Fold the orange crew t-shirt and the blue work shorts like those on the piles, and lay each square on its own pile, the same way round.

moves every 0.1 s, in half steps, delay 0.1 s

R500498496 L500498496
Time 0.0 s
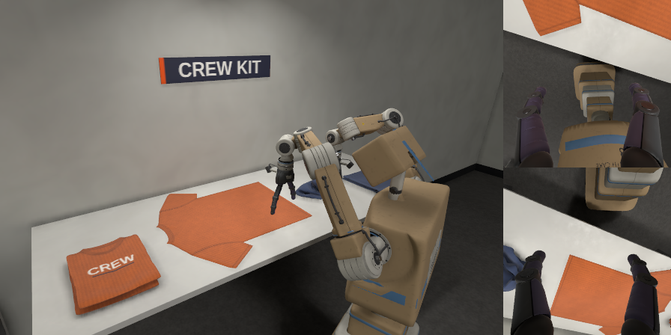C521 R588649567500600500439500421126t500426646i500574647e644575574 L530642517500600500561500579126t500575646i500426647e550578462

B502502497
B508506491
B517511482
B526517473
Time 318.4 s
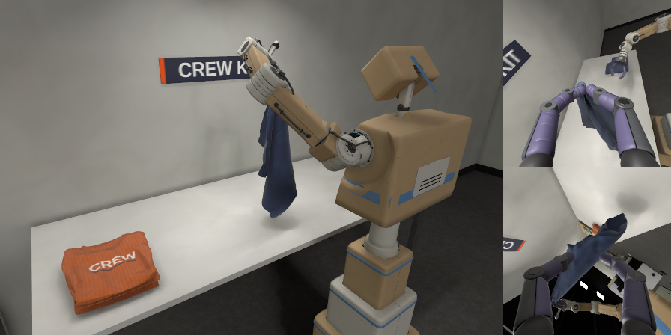C521 R602622633408530476538554425039t500472646i500527647e711592611 L528529585553541574566535434000t500506646i500491645e511525478

R499504490476504497500 L514508498505514509500
R499502490472504495500 L510516497504506504500
R499504488468504494500 L508526497
R499504488468504494500 L509534495
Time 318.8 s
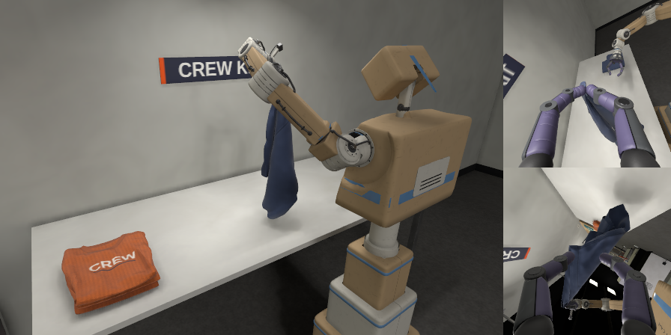C521 R602623632408529474536540416039t500472646i500527647e710593611 L531531586557543570556542429000t500506646i500491645e512525480

R499504488469506492500 L509542495
R499502490471506493500 L506546497
R499502490474504495500 L504540496
R499502492478502497500 L502534496
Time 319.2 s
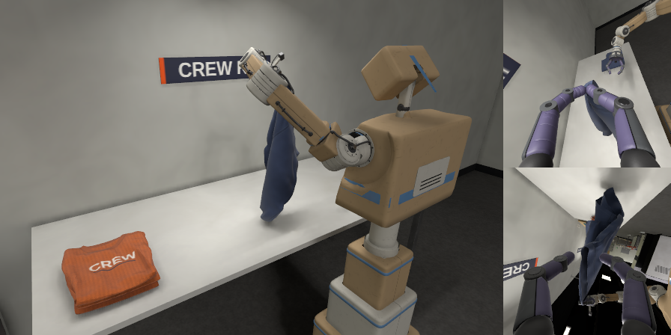C521 R602625630408527471535519408039t500472646i500527647e709595611 L533539586557542571556543429000t500506646i500491645e510526477

R499500492484502498500 L500522496
L500510496
hold
hold
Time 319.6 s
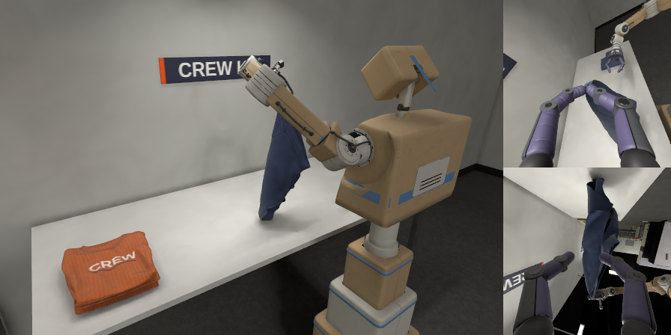C521 R601625629408525469533507406039t500472646i500527647e709596611 L533545586557542571556543429000t500506646i500491645e510526476

hold
hold
hold
hold
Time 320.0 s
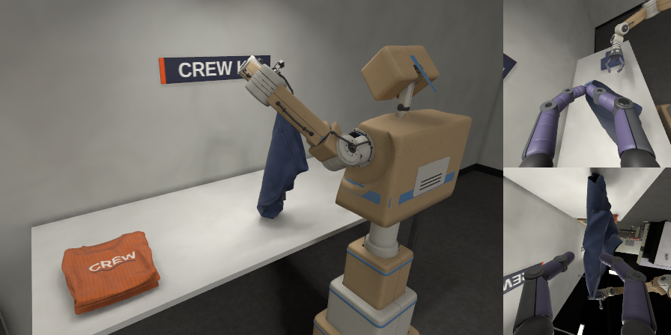C521 R601625629408525469533507406039t500472646i500527647e709596611 L533545586557542571556543429000t500506646i500491645e510526476

hold
hold
hold
hold
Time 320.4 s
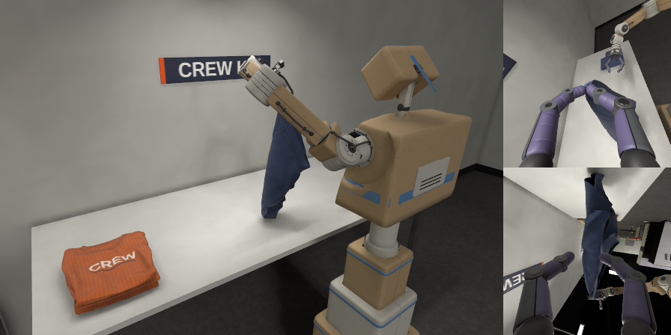C521 R601625629408525469533507406039t500472646i500527647e709596611 L533545586557542571556543429000t500506646i500491645e510526476

hold
hold
hold
hold
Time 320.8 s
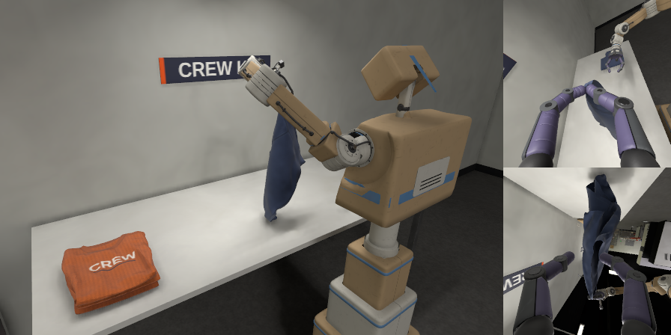C521 R601625629408525469533507406039t500472646i500527647e709596611 L533545586557542571556543429000t500506646i500491645e510526476

hold
hold
hold
hold
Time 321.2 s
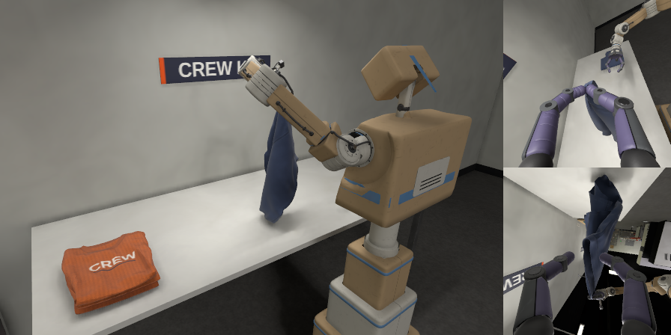C521 R601625629408525469533507406039t500472646i500527647e709596611 L533545586557542571556543429000t500506646i500491645e510526476

hold
hold
hold
hold
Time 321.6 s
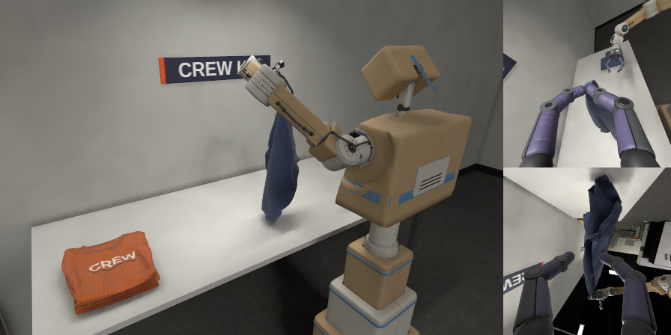C521 R601625629408525469533507406039t500472646i500527647e709596611 L533545586557542571556543429000t500506646i500491645e510526476

hold
hold
hold
hold
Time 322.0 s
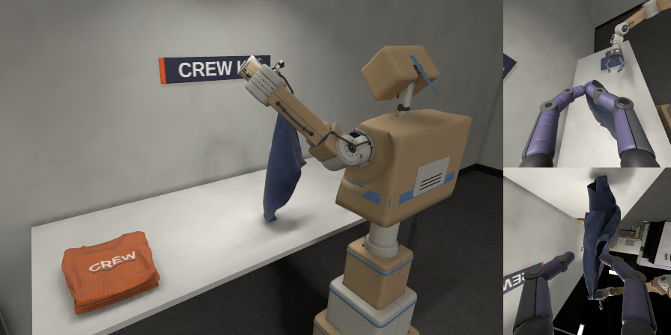C521 R601625629408525469533507406039t500472646i500527647e709596611 L533545586557542571556543429000t500506646i500491645e510526476

hold
hold
hold
hold
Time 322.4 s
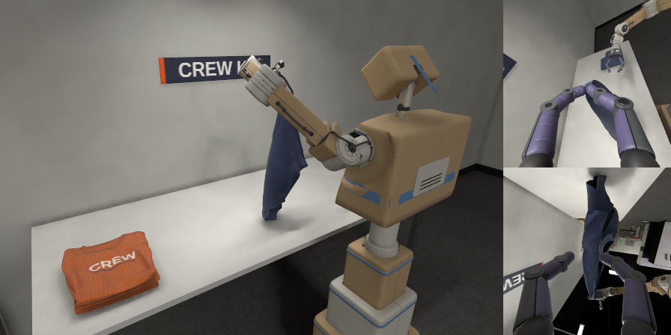C521 R601625629408525469533507406039t500472646i500527647e709596611 L533545586557542571556543429000t500506646i500491645e510526476

hold
hold
hold
hold
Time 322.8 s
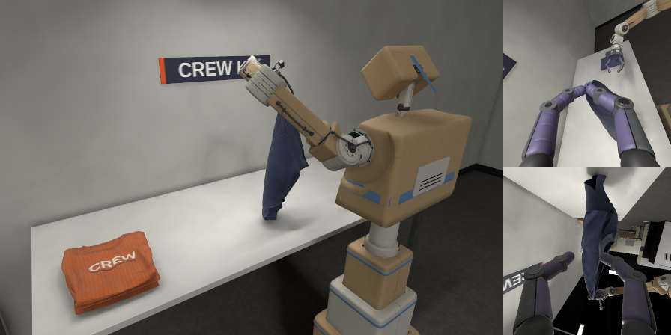C521 R601625629408525469533507406039t500472646i500527647e709596611 L533545586557542571556543429000t500506646i500491645e510526476

hold
hold
hold
hold
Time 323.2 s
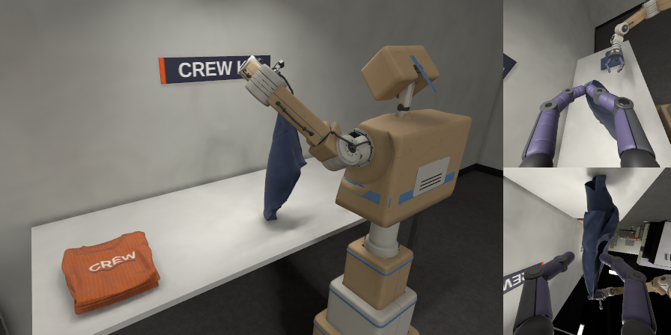C521 R601625629408525469533507406039t500472646i500527647e709596611 L533545586557542571556543429000t500506646i500491645e510526476

hold
hold
hold
hold
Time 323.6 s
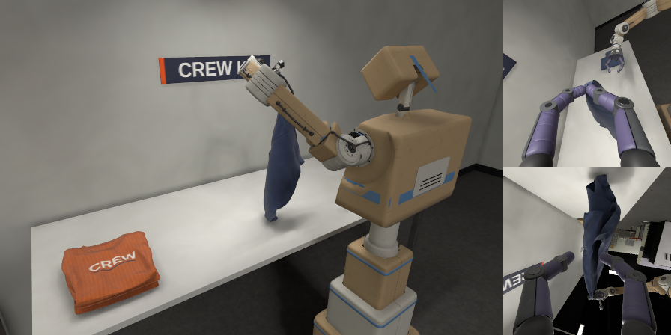C521 R601625629408525469533507406039t500472646i500527647e709596611 L533545586557542571556543429000t500506646i500491645e510526476

hold
hold
hold
hold
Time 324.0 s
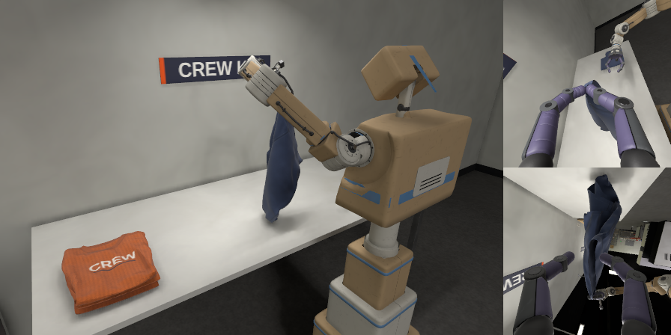C521 R601625629408525469533507406039t500472646i500527647e709596611 L533545586557542571556543429000t500506646i500491645e510526476

hold
hold
hold
hold
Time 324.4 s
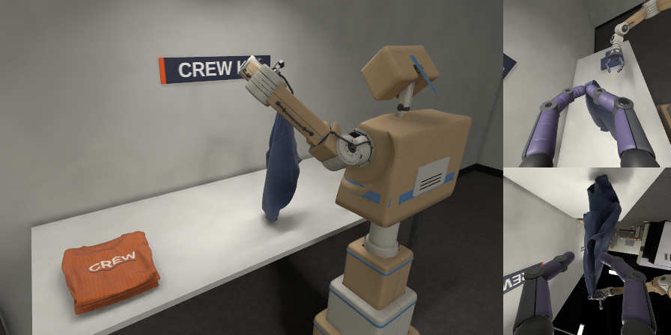C521 R601625629408525469533507406039t500472646i500527647e709596611 L533545586557542571556543429000t500506646i500491645e510526476

hold
hold
hold
hold
